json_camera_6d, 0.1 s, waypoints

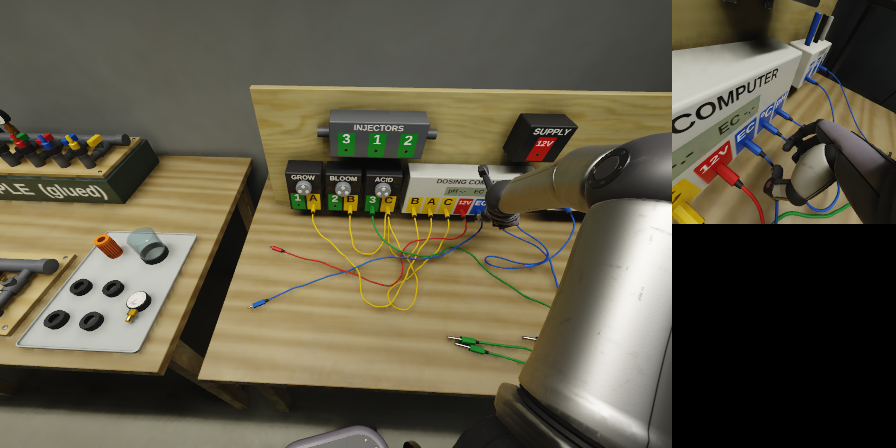R 393 -12 706, -17 24 96, 99 7 15, 13, tips 13 22 90, 14 58 92, 5 38 59, -8 34 53. Base. Head -12 48. Camera 602, 0 -67 -74
{"arm": {"position": [0.393, -0.012, 0.706], "rotation": [0.033, -0.967, 0.251, 0.985, 0.073, 0.154], "gripper": 0.013, "thumb": [0.013, 0.022, 0.090], "index": [0.014, 0.058, 0.092], "middle": [0.005, 0.038, 0.059], "ring": [-0.008, 0.034, 0.053]}, "base": [0.000, 0.000, 0.000], "head": [-0.209, 0.836]}

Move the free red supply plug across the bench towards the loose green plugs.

{"arm": {"position": [0.393, 0.019, 0.651], "rotation": [0.069, -0.990, 0.125, 0.984, 0.088, 0.154], "gripper": 0.013, "thumb": [0.014, 0.021, 0.090], "index": [0.014, 0.058, 0.092], "middle": [0.005, 0.037, 0.062], "ring": [-0.008, 0.034, 0.055]}, "base": [0.000, 0.000, 0.000], "head": [-0.197, 0.833]}
